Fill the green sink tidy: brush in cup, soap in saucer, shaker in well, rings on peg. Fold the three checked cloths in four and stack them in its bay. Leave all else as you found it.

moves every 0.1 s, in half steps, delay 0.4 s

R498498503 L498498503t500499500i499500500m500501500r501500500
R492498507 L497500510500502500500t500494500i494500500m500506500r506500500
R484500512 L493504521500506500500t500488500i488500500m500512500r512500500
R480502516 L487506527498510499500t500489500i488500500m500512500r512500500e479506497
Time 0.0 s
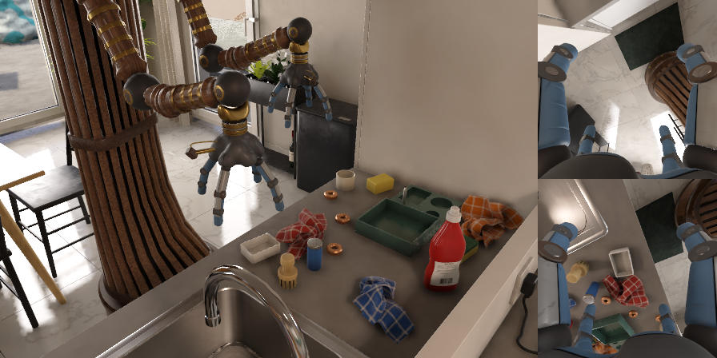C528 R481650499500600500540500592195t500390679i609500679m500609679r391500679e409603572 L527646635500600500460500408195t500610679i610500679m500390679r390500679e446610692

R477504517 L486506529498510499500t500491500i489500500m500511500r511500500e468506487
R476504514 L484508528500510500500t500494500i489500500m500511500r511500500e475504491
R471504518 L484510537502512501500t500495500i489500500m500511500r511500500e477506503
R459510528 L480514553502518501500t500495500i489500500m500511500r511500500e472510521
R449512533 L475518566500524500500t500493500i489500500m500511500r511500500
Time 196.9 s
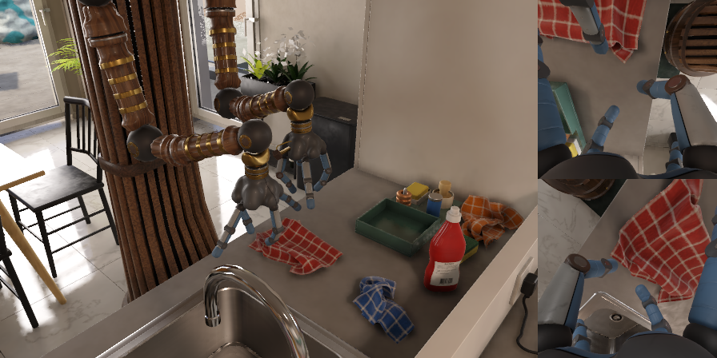C528 R493680500500600500569500428050t500465679i646500657m500535679r357500660e410637557 L526672547506600494400506495050t500535679i646500657m500465679r354500658e466635633

R499522502
R499524502
R498524503
R498518503
R500510504
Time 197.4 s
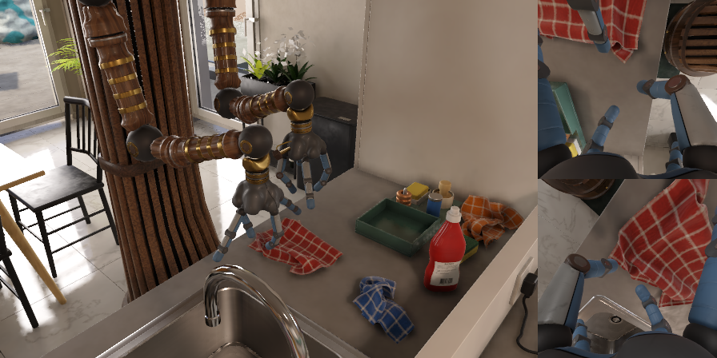C528 R493684499500600500569500428050t500465679i646500657m500535679r357500660e410637557 L526672547506600494400506495050t500535679i646500657m500465679r354500658e466635633

R501506503
R501504503
R499504502
R499504502
R499504502
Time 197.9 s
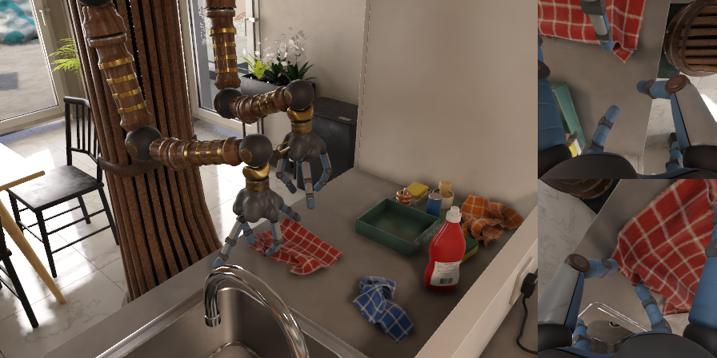C528 R493689500500600500569500428050t500465679i646500657m500535679r357500660e409638558 L526672547506600494400506495050t500535679i646500657m500465679r354500658e466635633

hold
hold
Rt500504500m500497500r497500497
Rt500509500m500492500
Rt500512500m500489500
Rt500512500m500488500
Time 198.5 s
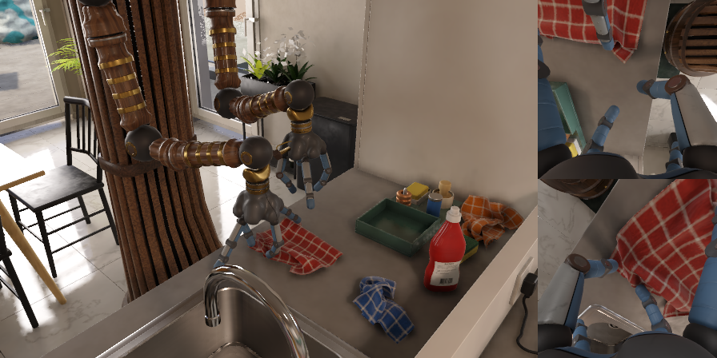C528 R493691500500600500569500428050t500465679i646500657m500535679r357500660e408638558 L526672547506600494400506495050t500535679i646500657m500465679r354500658e466635633

Rt500505500m500488500
Rt500505500m500495500
Rt500503500m500495500
Rt500508496i497500503m500490494r498500498
Rt500515492i493500506m500479488r502500502
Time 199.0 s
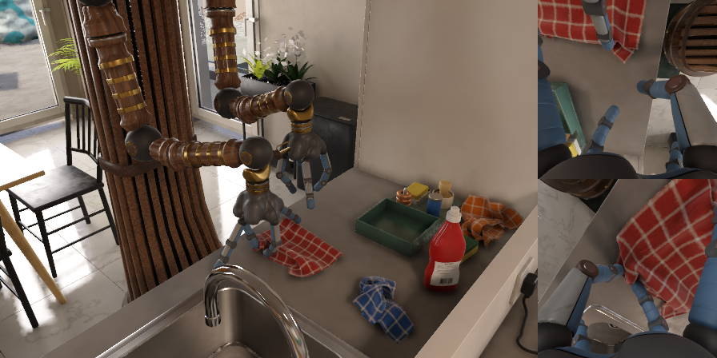C528 R493691499500600500569500428024t500479679i646500657m500523679r357500661e408638558 L526672547506600494400506495050t500535679i646500657m500465679r354500658e466635633

Rt500516491i492500506m500478486r506500505
Rt500509495i492500506m500487492r508500506
Ri492500506m500489494r508500506
Rt500506496i492500505m500491495r507500505
Rt500505497i492500505m500492496r507500504
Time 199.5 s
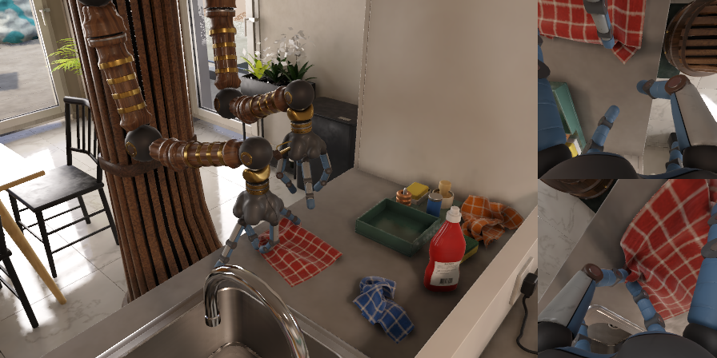C528 R493691499500600500569500428000t500489675i640500662m500509674r360500663e408638558 L526672547506600494400506495050t500535679i646500657m500465679r354500658e466635633

Rt500504498i492500505m500494497
Rt500503499i492500505m500496498r505500503
Rt500502499i492500505m500498499r507500504
Ri491500504m500499500r507500504
Rt500501500i493500504m500501501r504500502
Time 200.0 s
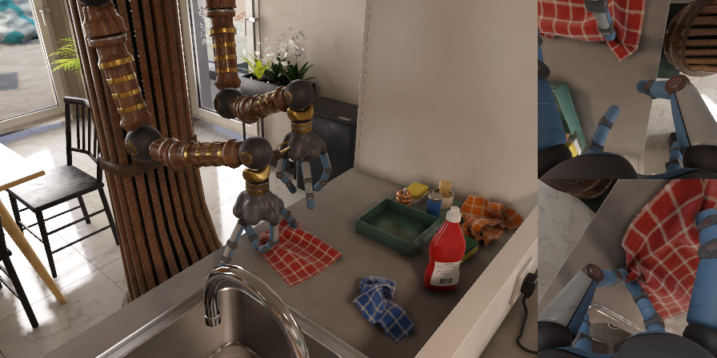C528 R493691499500600500569500428001t500489676i630500669m500509674r371500671e408638558 L526672547506600494400506495050t500535679i646500657m500465679r354500658e466635633

Rt500502499i498500501m500499499
Rt500508496i504500498m500490494r498500498
Rt500514491i503500499m500480487r499500499
Rt500515491i499500500m500480487r502500501
Ri496500502r504500502
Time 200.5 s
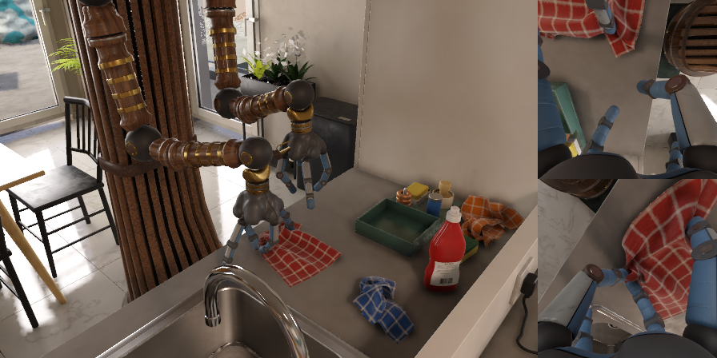C528 R493691499500600500569500428002t500488676i619500676m500510675r379500675e408638558 L526672547506600494400506495050t500535679i646500657m500465679r354500658e466635633

Rm500480486r505500502
Ri496500502
Rr502500501
Rr501500501
hold
